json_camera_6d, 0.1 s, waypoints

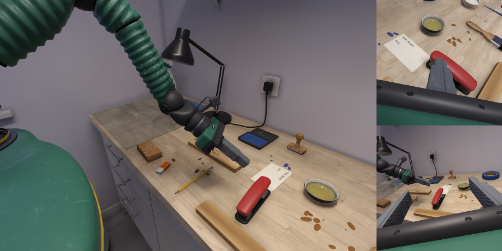R 78 168 146, 40 -37 84, 92 14 -37, 110. L 156 101 554, 78 63 4, -32 44 -84, 0. Camera 463, -5 -89 -46
{"right": {"position": [0.078, 0.168, 0.146], "rotation": [-0.018, -0.916, -0.400, 0.917, 0.145, -0.372], "gripper": 0.110}, "left": {"position": [0.156, 0.101, 0.554], "rotation": [0.545, -0.641, -0.540, -0.316, 0.439, -0.841], "gripper": 0.000}}

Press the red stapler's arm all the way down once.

{"right": {"position": [0.077, 0.167, 0.146], "rotation": [-0.020, -0.916, -0.400, 0.917, 0.143, -0.372], "gripper": 0.110}, "left": {"position": [0.160, 0.105, 0.556], "rotation": [0.555, -0.627, -0.547, -0.317, 0.448, -0.836], "gripper": 0.000}}
